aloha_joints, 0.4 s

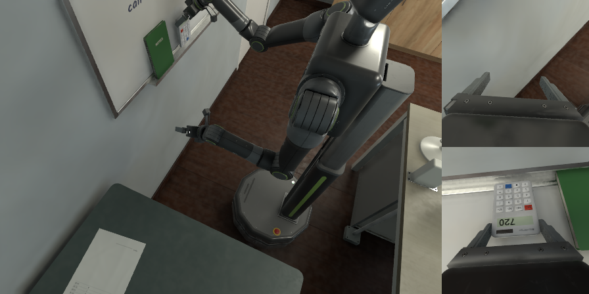R joints 50 15 78 11 -86 9, 758 -251 414, 66 0 -75, 0 100 0, 99. L joints -3 -6 104 17 -54 -64, 523 150 159, 73 -28 -63, -63 -63 -45, 110. Torso joints 856. Camera 153 753 1113, 18 -51 -84, -91 -41 6
[-0.059, -0.102, 1.814, 0.292, -0.939, -1.123, 1.00, 0.878, 0.263, 1.368, 0.196, -1.504, 0.149, 0.90, 0.856]

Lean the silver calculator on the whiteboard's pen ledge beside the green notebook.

[-0.058, -0.100, 1.814, 0.293, -0.940, -1.121, 1.00, 0.886, 0.258, 1.334, 0.189, -1.499, 0.152, 0.81, 0.856]
